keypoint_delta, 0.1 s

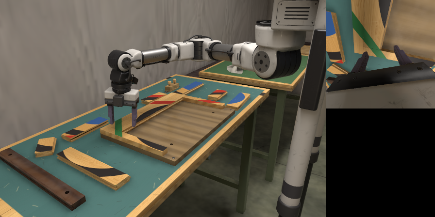R -158 414 872, -5 100 2, 98 5 -19, 72. Base. Camera 488, -1 39 92, 100 3 0

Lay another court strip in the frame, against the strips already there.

R473503442503502463503498530
